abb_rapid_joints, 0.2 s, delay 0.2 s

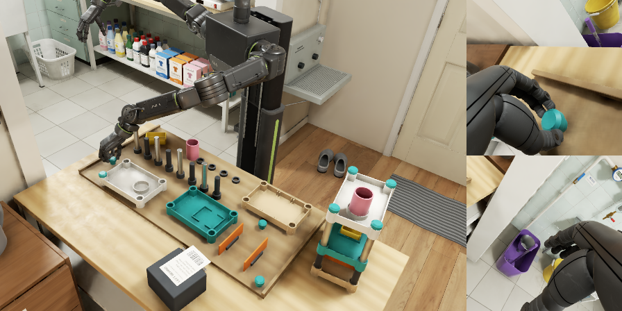R joints -24 106 39 102 -77 64 -172, 501 -381 1171, 0 0 -100, 97 25 0, 81, tips 13 -10 103, 18 89 104, 3 90 105, -11 90 102, -24 88 86. L joints 91 14 -120 69 66 -37 60, 652 34 886, 0 0 -100, -96 26 0, 22, tips 13 -20 104, 20 -54 105, 6 -54 105, -8 -34 53, -18 -33 48. Torso joints 740. Base. Camera 1049 1180 1796, -52 -61 -61, -79 61 6
T_ROB_R: MoveAbsJ [-23.9,106.4,39.4,101.9,-77.2,63.8,-171.6], vmax, fine, tool0;
T_ROB_R: g_MoveTo 80.6;
T_ROB_R: Set_thumb [12.5,-10.4,103.3];
T_ROB_R: Set_index [17.7,89.0,104.3];
T_ROB_R: Set_middle [3.3,89.6,105.3];
T_ROB_R: Set_ring [-10.5,89.9,102.2];
T_ROB_R: Set_little [-23.7,87.9,85.8];
T_ROB_L: MoveAbsJ [90.9,14.3,-119.7,69.0,66.2,-37.2,60.5], vmax, fine, tool0;
T_ROB_L: g_MoveTo 21.5;
T_ROB_L: Set_thumb [12.8,-20.1,104.1];
T_ROB_L: Set_index [20.0,-54.3,105.2];
T_ROB_L: Set_middle [5.6,-54.2,105.0];
T_ROB_L: Set_ring [-8.2,-33.8,53.4];
T_ROB_L: Set_little [-18.0,-33.0,48.2];
Set_torso [740.2];
Set_base [0.0,0.0,0.0];

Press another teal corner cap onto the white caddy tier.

T_ROB_R: MoveAbsJ [-23.8,106.5,39.4,101.9,-77.2,63.9,-171.6], vmax, fine, tool0;
T_ROB_L: MoveAbsJ [98.2,22.6,-120.4,82.7,65.1,-40.2,63.6], vmax, fine, tool0;
T_ROB_L: g_MoveTo 6.3;
T_ROB_L: Set_thumb [13.7,-31.4,101.4];
T_ROB_L: Set_index [19.1,-48.5,103.7];
T_ROB_L: Set_middle [4.7,-48.2,103.1];
T_ROB_L: Set_ring [-8.2,-33.8,50.7];
T_ROB_L: Set_little [-17.3,-33.6,45.9];
Set_base [-0.1,0.2,0.0];
